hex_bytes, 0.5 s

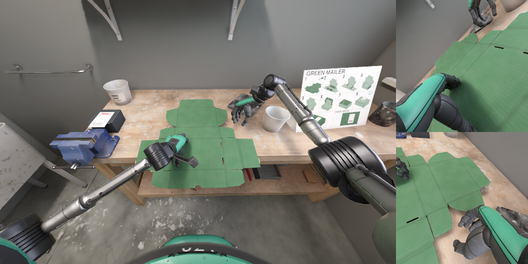R 205 434 491, -6 94 -34, -62 23 75, 34, tips 15 26 124, 21 71 125, 4 79 125, -12 75 122, -28 77 109. L -72 486 349, 1 98 22, -26 21 -94, 96, tips 14 14 122, 21 -106 124, 4 -106 125, -13 -107 122, -28 -104 102. Base. Head 0 43. Camera 503, 0 72 70, 100 0 0

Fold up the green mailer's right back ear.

7EF86E80F88E8D37D39607FE7A580B8008338028007C18008008008008008008007FF8068398008008000008047F38038008008007FC7EF803800800800800800800800800800800800
